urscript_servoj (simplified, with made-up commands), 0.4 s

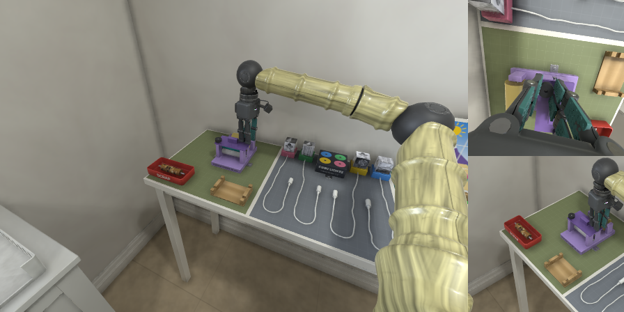R joints 111 59 81 98 102 97 -171, 741 -382 115, 0 0 -100, -50 87 0, 23. Torso joints 450. Base. Head -25 34. Camera 131 -39 497, 75 -35 -56, -42 -91 0
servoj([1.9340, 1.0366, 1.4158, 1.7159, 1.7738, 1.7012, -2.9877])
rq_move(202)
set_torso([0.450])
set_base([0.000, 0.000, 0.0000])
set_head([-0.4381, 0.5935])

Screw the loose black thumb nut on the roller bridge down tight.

servoj([1.9428, 1.0335, 1.4022, 1.7155, 1.7790, 1.6943, -2.6574])
rq_move(255)
set_base([0.000, 0.000, 0.0002])
set_head([-0.4365, 0.5943])
